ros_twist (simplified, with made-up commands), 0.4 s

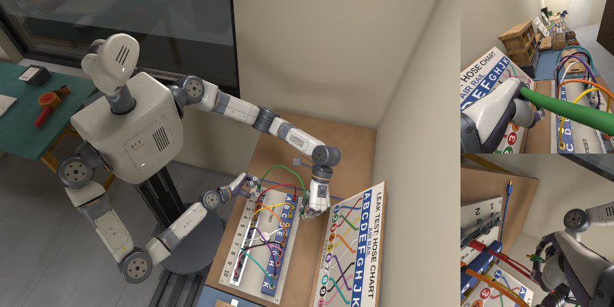R 405 233 153, 77 57 -28, -59 81 0, 2, tips 17 35 105, 21 57 108, 7 46 62, -10 43 56, -22 42 50. L 592 233 197, -19 -34 -92, -75 65 -9, 2, tips 14 -33 124, 16 -57 125, 7 -45 63, -10 -43 56, -22 -42 51. Base. Camera 781 -212 1203, -45 37 -81, 72 69 -8

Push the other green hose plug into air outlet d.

right_twist: {linear: {x: -0.005, y: 0.004, z: -0.057}, angular: {x: 0.00, y: 0.00, z: -0.65}}
right_gripper: {position: 0.000}
right_thumb: {thumb_x: 0.003, thumb_y: 0.020, thumb_z: -0.015}
right_index: {index_x: 0.006, index_y: -0.019, index_z: -0.016}
right_middle: {middle_x: 0.000, middle_y: 0.000, middle_z: 0.000}
right_ring: {ring_x: 0.000, ring_y: 0.000, ring_z: 0.000}
right_little: {little_x: 0.000, little_y: 0.000, little_z: 0.000}
left_twist: {linear: {x: -0.014, y: 0.001, z: -0.050}, angular: {x: 0.00, y: 0.00, z: -0.87}}
left_gripper: {position: 0.000}
left_thumb: {thumb_x: 0.000, thumb_y: 0.000, thumb_z: 0.000}
left_index: {index_x: 0.000, index_y: 0.000, index_z: 0.000}
left_middle: {middle_x: 0.000, middle_y: 0.000, middle_z: 0.000}
left_ring: {ring_x: 0.000, ring_y: 0.000, ring_z: 0.000}
left_little: {little_x: 0.000, little_y: 0.000, little_z: 0.000}
cmd_vel: {linear: {x: 0.000, y: 0.000}, angular: {z: 0.000}}
